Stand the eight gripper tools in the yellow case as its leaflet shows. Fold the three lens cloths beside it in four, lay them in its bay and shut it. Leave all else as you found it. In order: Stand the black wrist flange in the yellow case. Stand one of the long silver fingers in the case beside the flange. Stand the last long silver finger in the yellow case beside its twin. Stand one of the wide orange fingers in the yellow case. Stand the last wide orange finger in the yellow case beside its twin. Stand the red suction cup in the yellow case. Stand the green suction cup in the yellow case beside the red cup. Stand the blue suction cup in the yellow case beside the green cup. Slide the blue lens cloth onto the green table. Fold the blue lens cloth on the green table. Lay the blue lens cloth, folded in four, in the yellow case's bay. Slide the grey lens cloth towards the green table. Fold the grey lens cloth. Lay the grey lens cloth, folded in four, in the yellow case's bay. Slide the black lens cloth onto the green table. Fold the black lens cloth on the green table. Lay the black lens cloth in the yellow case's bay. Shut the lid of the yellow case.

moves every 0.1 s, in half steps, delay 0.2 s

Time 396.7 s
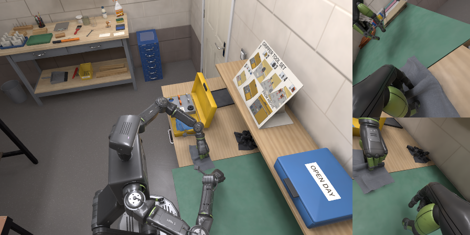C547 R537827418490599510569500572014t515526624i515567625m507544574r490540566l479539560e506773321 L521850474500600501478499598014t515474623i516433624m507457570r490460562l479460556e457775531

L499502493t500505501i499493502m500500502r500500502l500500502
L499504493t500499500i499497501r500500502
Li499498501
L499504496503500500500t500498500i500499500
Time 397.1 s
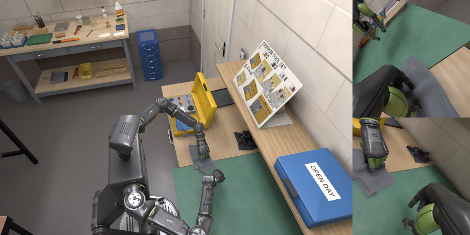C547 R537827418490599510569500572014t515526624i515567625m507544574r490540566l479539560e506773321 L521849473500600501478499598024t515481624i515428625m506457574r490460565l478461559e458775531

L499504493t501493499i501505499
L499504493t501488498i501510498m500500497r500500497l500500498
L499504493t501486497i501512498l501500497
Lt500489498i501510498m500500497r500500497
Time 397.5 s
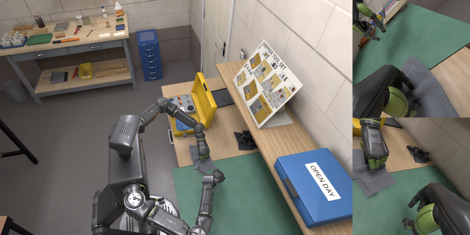C547 R537827418490599510569500572014t515526624i515567625m507544574r490540566l479539560e506773321 L522849472500600501478499598013t516473623i516434624m506457573r490460565l478461559e458775531

L497502497t500492498i501508498m500500497r500500497l501499498
L499500496t500495499m500500497l501500498
L499500493t500495499i500504499m500500497r500500497l500500498
Li500504500m500500497l500500498
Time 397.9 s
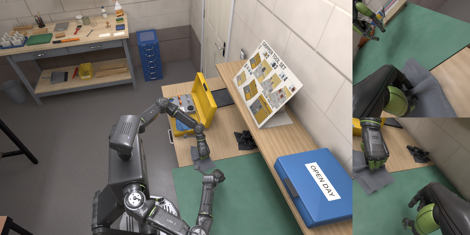C547 R537827418490599510569500572014t515526624i515567625m507544574r490540566l479539560e506773321 L522850471500600502478498598000t516462621i517444622m507457568r490460561l479460556e459775530

L499498493t500495499m500500497r500499497l500500498
L499500493501500501500t501494499i501505499m500500497l500499498
L500500494t501493499i501505499m500499498r500499498l500499498
L499500496i501506498
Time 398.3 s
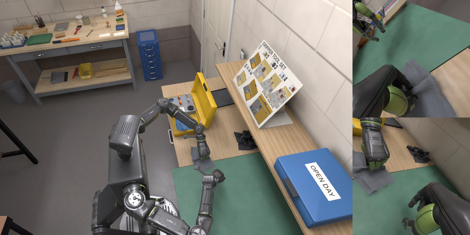C547 R537827418490599510569500572014t515526624i515567625m507544574r490540566l479539560e506773321 L522850470499600502478498598000t516462622i517446623m507457565r490459558l479460553e460775530

L499500496t501492498m500499499r500499499l500499499
L499502493i501507498m500499499l500499499
L499502493501500499500r499499499
L499502493t501491497r499499499
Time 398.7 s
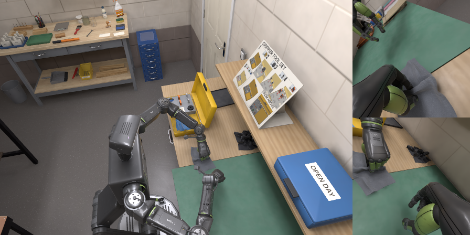C547 R537827418490599510569500572014t515526624i515567625m507544574r490540566l479539560e506773321 L522850469499600503478497598000t516462623i517446623m507455563r490458557l478458551e460775529

Li501508497
L499502496r500499500
L499502496
hold
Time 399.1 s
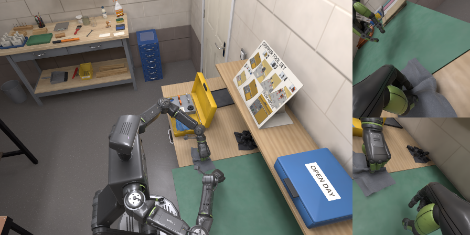C547 R537827418490599510569500572014t515526624i515567625m507544574r490540566l479539560e506773321 L522850468500600503478497598000t515462623i517446623m507455563r490457556l478458551e461775529

hold
hold
L499498499
L499492499
L499486499e504490499
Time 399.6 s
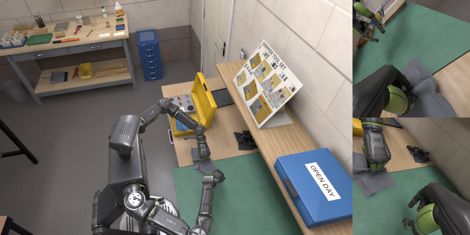C547 R537827418490599510569500572014t515526624i515567625m507544574r490540566l479539560e506773321 L522850468500600503478497598000t515462623i517446623m507455563r490457556l478458551e461775529

L497480500e503488500
L497474500499500499500e496490504
L499472499497500500500e496488504
L499470499
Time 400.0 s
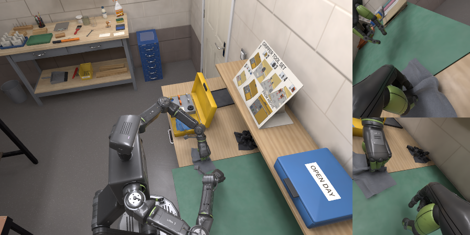C547 R537827418490599510569500572014t515526624i515567625m507544574r490540566l479539560e506773321 L522846468500600503478497598000t516462623i517446623m507455563r490457556l478458551e460772529

L499470499
L499470499499500499500
L497472500
L497472500
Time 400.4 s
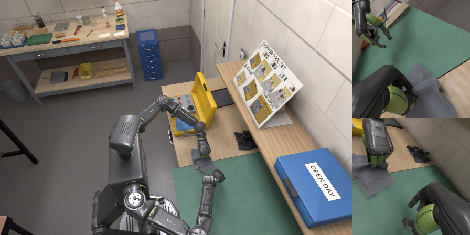C547 R537827418490599510569500572014t515526624i515567625m507544574r490540566l479539560e506773321 L522840468500600502478498598000t516462623i517446623m507455563r490457556l478458551e459770530

L497472500499500501500
L497472500497500500500
L497470503
L497470503
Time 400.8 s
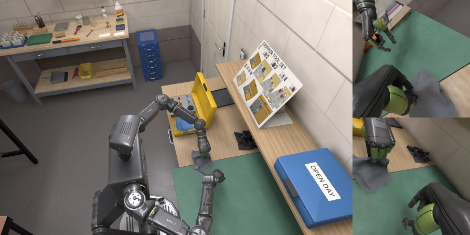C547 R537827418490599510569500572014t515526624i515567625m507544574r490540566l479539560e506773321 L522834468500600500478500598000t516462623i517446623m507455563r490457556l478458551e458768531

L496472501
L494472503
L494472503
L496472504
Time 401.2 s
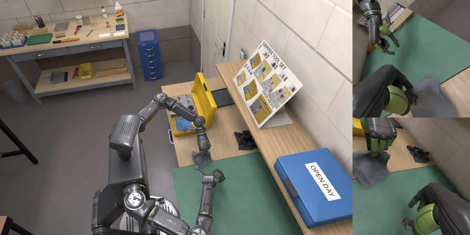C547 R537827418490599510569500572014t515526624i515567625m507544574r490540566l479539560e506773321 L522828469500600500478500598000t516462623i517446623m507455563r490457556l478458551e457766532

L494472506
L493472507e494484503
L493472504
L494476503
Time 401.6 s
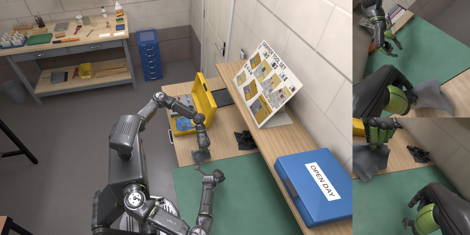C547 R537827418490599510569500572014t515526624i515567625m507544574r490540566l479539560e506773321 L521823470500600500478500598000t516462623i517446623m507455563r490457556l478458551e455763533

L494480503
L497484503
L497488503
hold
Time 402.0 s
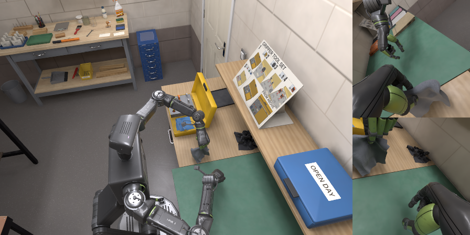C547 R537827418490599510569500572014t515526624i515567625m507544574r490540566l479539560e506773321 L520819471500600500478500598000t516462623i517446623m507455563r490457556l478458551e454761534

hold
hold
hold
hold
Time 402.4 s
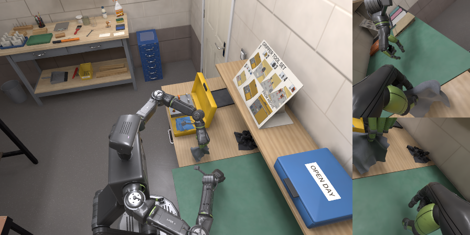C547 R537827418490599510569500572014t515526624i515567625m507544574r490540566l479539560e506773321 L520818472500600500478500598000t516462623i517446623m507455563r490457556l478458551e454761534

hold
hold
hold
hold
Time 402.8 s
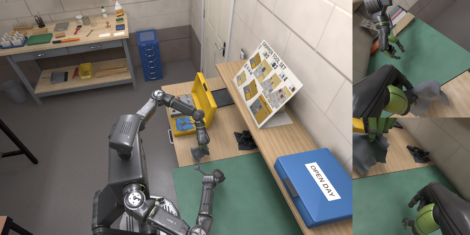C547 R537827418490599510569500572014t515526624i515567625m507544574r490540566l479539560e506773321 L520818472500600500478500598000t516462623i517446623m507455563r490457556l478458551e454761534

hold
hold
hold
hold
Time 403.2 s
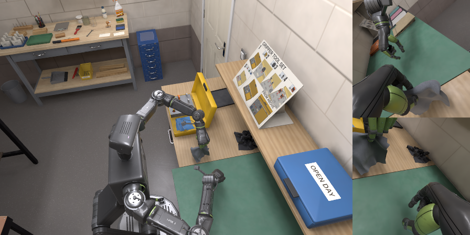C547 R537827418490599510569500572014t515526624i515567625m507544574r490540566l479539560e506773321 L520818472500600500478500598000t516462623i517446623m507455563r490457556l478458551e454761534

L496498501
L493498507
L490500513
L487500518
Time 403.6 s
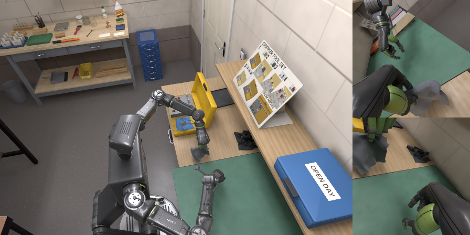C547 R537827418490599510569500572014t515526624i515567625m507544574r490540566l479539560e506773321 L519818472500600500478500598000t516462623i517446623m507455563r490457556l478458551e453761534

L486502522
L484502527
L484502527
L484504527
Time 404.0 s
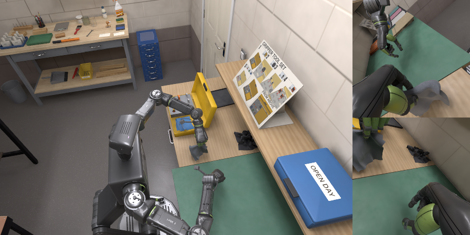C547 R537827418490599510569500572014t515526624i515567625m507544574r490540566l479539560e506773321 L517819477500600500478500598000t516462623i517446623m507455563r490457556l478458551e449762537

L484510527
L484514524
L486514522501500499500
L488514522500498497500
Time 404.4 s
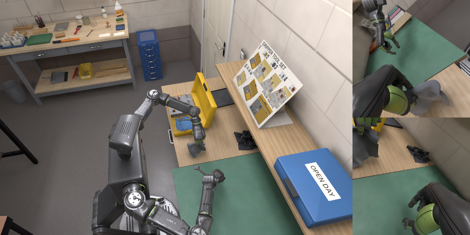C547 R537827418490599510569500572014t515526624i515567625m507544574r490540566l479539560e506773321 L514821483500600500478500598000t516462623i517446623m507455563r490457556l478458551e444764539

L488518522500498497500
L487518521
L488518522501500499500
L488520522503498497500e486500505
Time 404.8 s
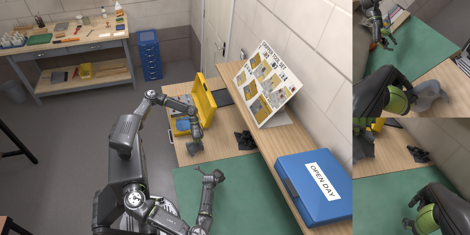C547 R537827418490599510569500572014t515526624i515567625m507544574r490540566l479539560e506773321 L511825489502600500478500597000t516462623i517446623m507455563r490457556l478458551e439765540

L488520520
L488516520500500497500
L490516521500500497500
L488518522
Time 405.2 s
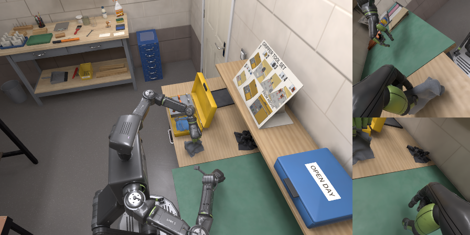C547 R537827418490599510569500572014t515526624i515567625m507544574r490540566l479539560e506773321 L509830494504600501477500597000t516462623i517446623m507455563r490457556l478458551e436766541

L488516522501498499500
L490514524500498497500
L490514524
L490514524501500499500
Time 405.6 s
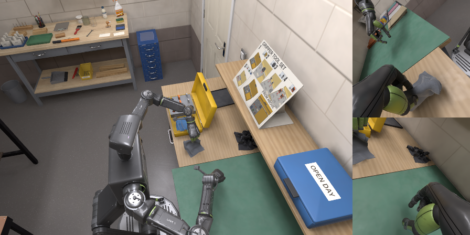C547 R537827418490599510569500572014t515526624i515567625m507544574r490540566l479539560e506773321 L507834499505600501476500597000t516462623i517446623m507455563r490457556l478458551e432767542

L490512527503500497500
L490512527
L490512527500500497500
L491510525
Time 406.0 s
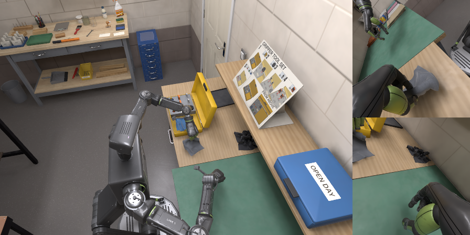C547 R537827418490599509569500572014t515526624i515567625m507544574r490540566l479539560e506773321 L505838505507600502476500597000t516462623i517446623m507455563r490457556l478458551e429768543

L491508523501500499500
L493508518501500499500
L494506514
L496502507
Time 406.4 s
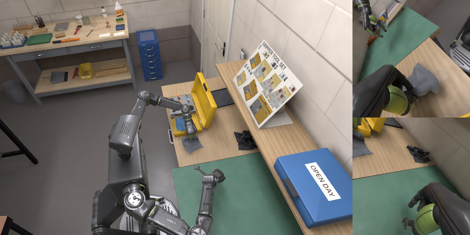C547 R537827418490599509569500572014t515526624i515567625m507544574r490540566l479539560e506773321 L504840511508600502476500597000t516462623i517446623m507455563r490457556l478458551e427769543

hold
L497498500
hold
hold
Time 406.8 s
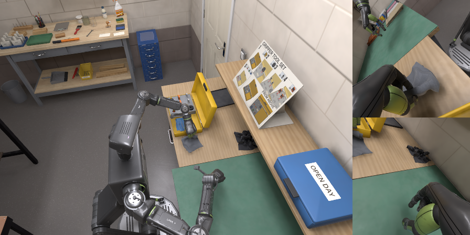C547 R537827418490599509569500572014t515526624i515567625m507544574r490540566l479539560e506773321 L503841512508600502476500597000t516462623i517446623m507455563r490457556l478458551e426769543

L499494501
L499490504501500499500
L497486508500500497500
L496484513
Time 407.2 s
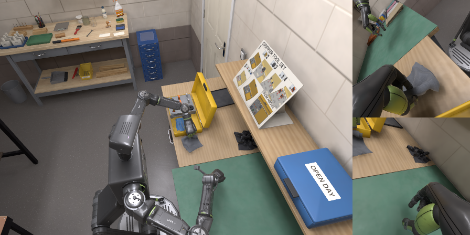C547 R537827418490599509569500572014t515526624i515567625m507544574r490540566l479539560e506773321 L503840513508600502476500597000t516462623i517446623m507455563r490457556l478458551e426769543

L494482517
L496480518501500499500
L497478520
L495478521501500499500
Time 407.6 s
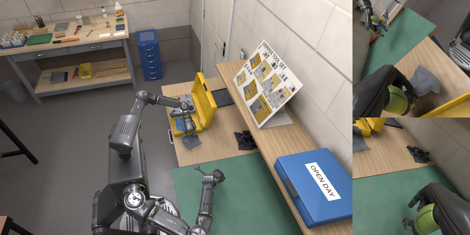C547 R537827418490599509569500572014t515526624i515567625m507544574r490540566l479539560e506773321 L503837516510600502476500597000t516462623i517446623m507455563r490457556l478458551e424768543

L494478523500500497500
L494478523500500497500
L494482523501500499500
L494486523501500499500
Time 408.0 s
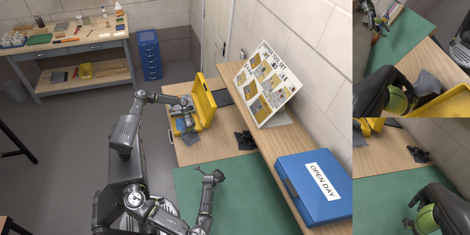C547 R537827418490599509569500572014t515526624i515567625m507544574r490540566l479539560e506773321 L502833522511599502476500597000t516462623i517446623m507455563r490457556l478458551e421767544

L494488525501500499500
L494490525
L493494527501502499500
L493496527
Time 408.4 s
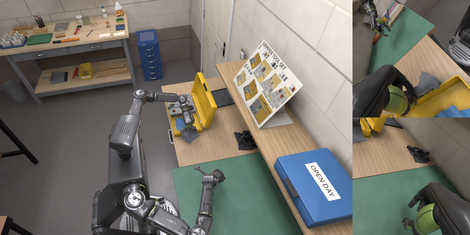C547 R537827418490599509569500572014t515526624i515567625m507544574r490540566l479539560e506773321 L501830528512599503476500597000t516462623i517446623m507455563r490457556l478458551e420767544

L494498528503500500500
L494498528503500500500
L493498527
L494498525501500499500
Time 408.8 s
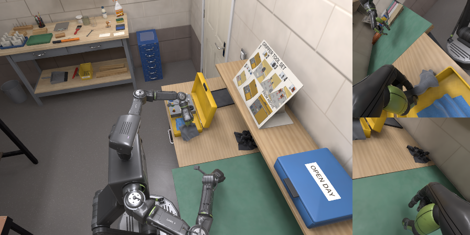C547 R537827418490599509569500572014t515526624i515567625m507544574r490540566l479539560e506773321 L500830534513599504477499597000t516462623i517446623m507455563r490457556l478458551e420767544

L494498525503500497500e501494501
L494496528
L494496528503502500500
L494500525
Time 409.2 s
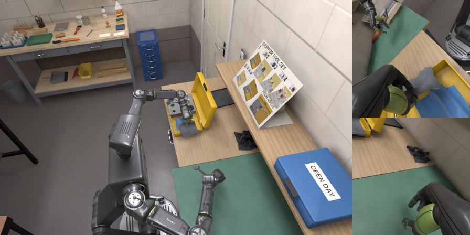C547 R537827418490599509569500572014t515526624i515567625m507544574r490540566l479539560e506773321 L499830541514599505477498597000t516462623i517446623m507455563r490457556l478458551e420766544

L493500527501500499500
L493502527501500499500
L493504527
L493506524503500500500
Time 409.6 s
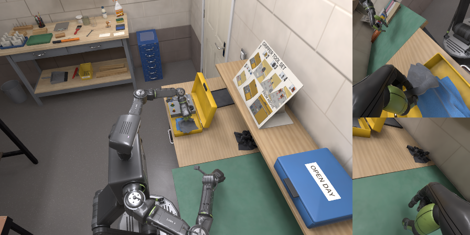C547 R537827418490599509569500572014t515526624i515567625m507544574r490540566l479539560e506773321 L498831547514599506477497597000t516462623i517446623m507455563r490457556l478458551e421767544

L494510523
L495514521501502499500
L495516521
L494518520501502499500
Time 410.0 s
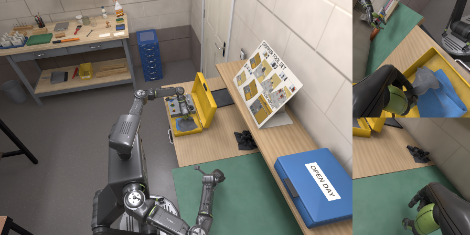C547 R537827418490599509569500572014t515526624i515567625m507544574r490540566l479539560e506773321 L497834553515599507478496597000t516462623i517446623m507455563r490457556l478458551e422768544

L493518518
L494518517503500500500
L494518517
L496518518501500499500
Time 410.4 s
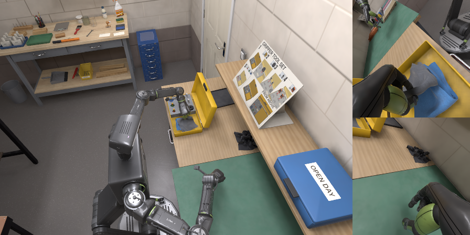C547 R537827418490599509569500572014t515526624i515567625m507544574r490540566l479539560e506773321 L496839558515599508479496598000t516462623i517446623m507455563r490457556l478458551e425769543

L496516516501502499500
L496512513
L497508508501500499500
L497504506
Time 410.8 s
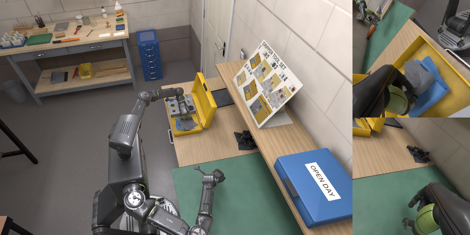C547 R537827418490599509569500572014t515526624i515567625m507544574r490540566l479539560e506773321 L495843561516598508480495598000t516462623i517446623m507455563r490457556l478458551e427771543

hold
hold
hold
hold
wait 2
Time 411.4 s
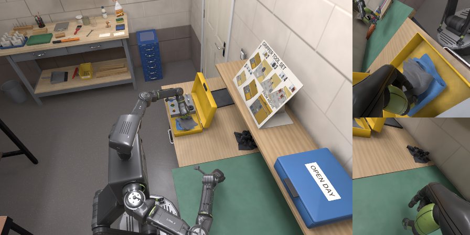C547 R537827418490599509569500572014t515526624i515567625m507544574r490540566l479539560e506773321 L495844562516598508479495598000t516462623i517446623m507455563r490457556l478458551e428772543

hold
L494496497
L490498498
L489500500
L492500500
hold
L497496497
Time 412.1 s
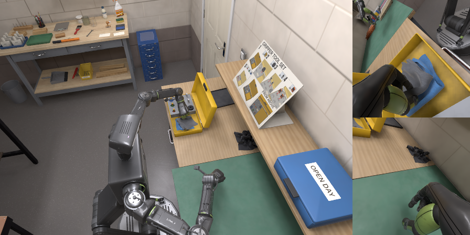C547 R537827418490599509569500572014t515526624i515567625m507544574r490540566l479539560e506773321 L493844563516598509479495598000t516462623i517446623m507455563r490457556l478458551e426771543

L497496497
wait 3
L499498499
L497496500
L499496501
L497496503t501492498i501506498m500500501l500500501
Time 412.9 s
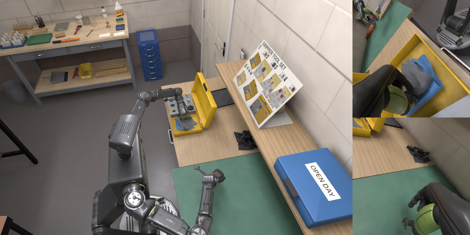C547 R537827418490599509569500572014t515526624i515567625m507544574r490540566l479539560e506773321 L493844563516598508479495598000t516462623i517446623m507455563r490457556l478458551e426771543

L497496503t500498500i500501500m500499503r500502503
L496496504t500507501i499492501m499501508r500501505l501501504
L497496503t500509502i499490502m499501509r500502506l501502505
L499496501t500510501i499490501
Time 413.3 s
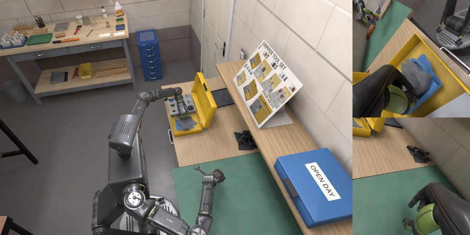C547 R537827418490599509569500572014t515526624i515567625m507544574r490540566l479539560e506773321 L493844564516598508479495598000t515462623i516444624m507455566r490459559l478458553e427772543

L499496501i499495501m500501504r500500502
Lm500500502r500500502l500500502
Lm500500501r500500502
Lr500500502l500500502
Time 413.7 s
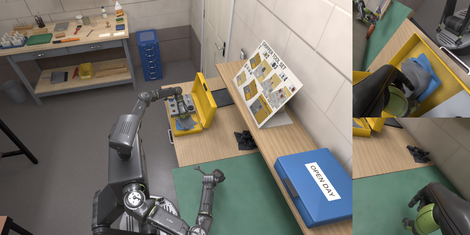C547 R537827418490599509569500572014t515526624i515567625m507544574r490540566l479539560e506773321 L493844565516598508479495598011t515472624i515435626m506457574r490459563l478460557e427772543

Lr500500502
hold
Ll501501501
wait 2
L497492500
L497488503i500499500
L497482508
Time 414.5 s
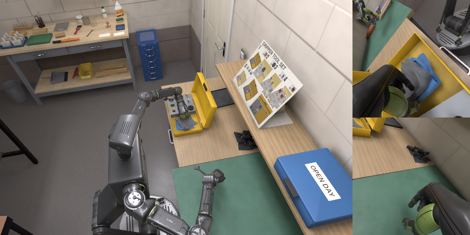C547 R537827418490599509569500572014t515526624i515567625m507544574r490540566l479539560e506773321 L492843565516598508479495598012t515472624i515435626m506456574r490460566l479461560e427772543

L496476510e506490500
L497470508e506484500
L497464506e501488501
L497460500
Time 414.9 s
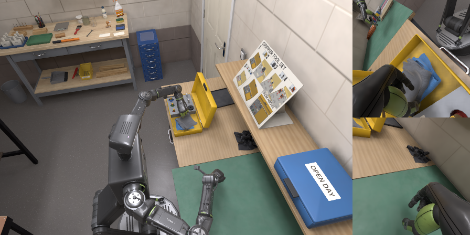C547 R537827418490599509569500572014t515526624i515567625m507544574r490540566l479539560e506773321 L492839567516598509479495598012t515472624i515434626m506456574r490460566l479461560e428770543

L499458496
L504462490500498500500
L509468480499494501500
L513474473500490503500
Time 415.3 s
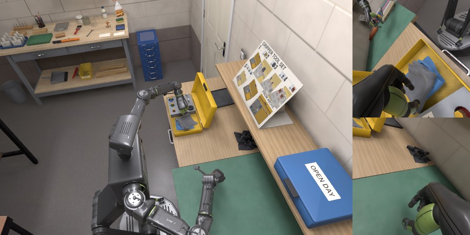C547 R537827418490599509569500572014t515526624i515567625m507544574r490540566l479539560e506774321 L492831567516598509479495598012t515472624i515434626m506456574r490460566l479461560e426767543

L517480469500490503500
L517484466499490501500
L517486466499488501500
L516486468499488501500
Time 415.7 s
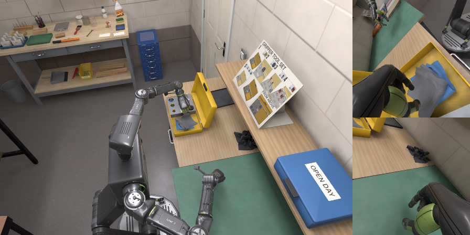C547 R537827418490599509569500572014t515526624i515567625m507544574r490540566l479539560e506774321 L496827561514599509472495596012t515472624i515434626m506456574r490460566l479461560e423766544

L516486468499488501500
L519484468500488503500
L519484468500488503500
L517484466499490501500
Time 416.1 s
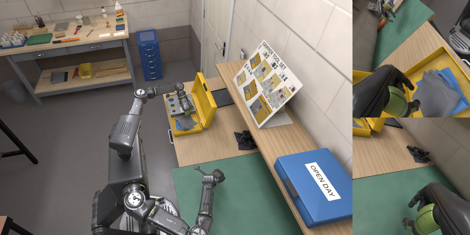C547 R537827418490599509569500572014t515526624i515567625m507544574r490540566l479539560e506774321 L500824555511599510463495593012t515472624i515434626m506456574r490460566l479461560e422765544

L517486466499490501500
L517486466499488501500
L517486466499488501500
L516486470500490500500
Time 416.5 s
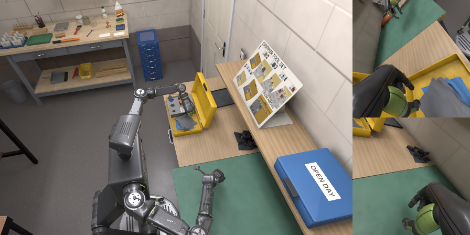C547 R537827418490599509569500572014t515526624i515567625m507544574r490540566l479539560e506774321 L504822548508599510455495589012t515472624i515434626m506456574r490460566l479461560e422765544

L513488473500492500500
L509490480500494500500
L506492486499496501500
L503494492
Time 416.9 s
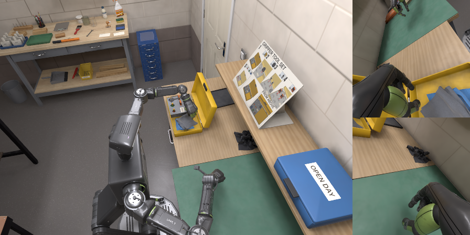C547 R537827418490599509569500572014t515526624i515567625m507544574r490540566l479539560e506774321 L507820543507599510450495586012t515472624i515434626m506456574r490460566l479461560e422765544

hold
hold
L500498486500494500500t500501500i500499500
L503498475500490500500t500503500i500498500
